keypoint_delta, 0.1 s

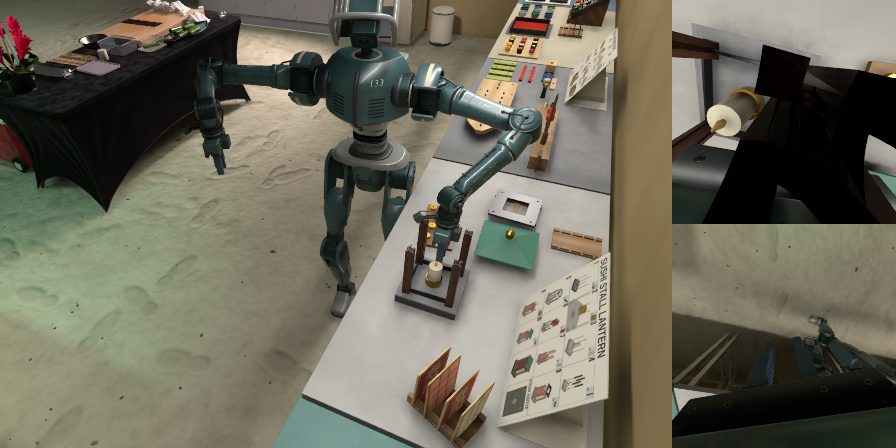R -399 802 1198, 1 100 0, -2 0 100, 26. L 286 996 967, -4 100 -8, 43 9 90, 21. Base. Camera 1086, -2 66 75, 100 4 0

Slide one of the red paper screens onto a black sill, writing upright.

R507525482488500502514500498 L500458500500500500500500500 B500500500
